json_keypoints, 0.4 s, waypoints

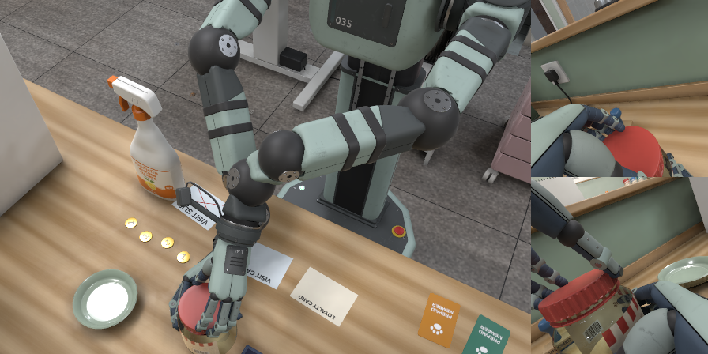R 705 9 48, 76 61 -22, 63 -78 4, 81, tips 13 -13 102, 19 85 106, 4 82 107, -10 81 104. L 708 14 115, 35 -32 -88, -76 -64 -7, 65, tips 16 0 106, 18 -75 106, 2 -81 105, -11 -78 102. Camera 925 256 803, -54 -32 -78, -51 86 -1
{"right": {"points": [613.5, -64.3, 74.8, 673.4, 47.7, 46.4, 736.7, -30.4, 50.0], "thumb": [13.5, -12.8, 102.3], "index": [18.6, 85.0, 105.6], "middle": [3.6, 81.5, 106.7], "ring": [-10.1, 81.1, 104.2]}, "left": {"points": [665.8, 52.9, 220.3, 675.6, -13.6, 112.1, 740.4, 41.3, 117.8], "thumb": [15.9, -0.4, 106.0], "index": [18.3, -74.8, 105.6], "middle": [1.8, -81.5, 105.4], "ring": [-11.5, -77.6, 102.0]}}

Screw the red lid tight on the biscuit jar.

{"right": {"points": [614.7, -63.6, 75.1, 677.3, 44.3, 46.4, 733.9, -24.7, 49.1], "thumb": [11.6, 20.3, 105.3], "index": [17.5, 61.0, 108.5], "middle": [4.0, 68.2, 105.8], "ring": [-10.3, 73.2, 104.9]}, "left": {"points": [683.3, 65.8, 217.3, 672.7, 3.0, 109.7, 739.6, 24.7, 113.5], "thumb": [10.9, -46.4, 99.0], "index": [16.5, -50.5, 103.3], "middle": [3.9, -60.4, 103.2], "ring": [-10.2, -69.0, 101.9]}}
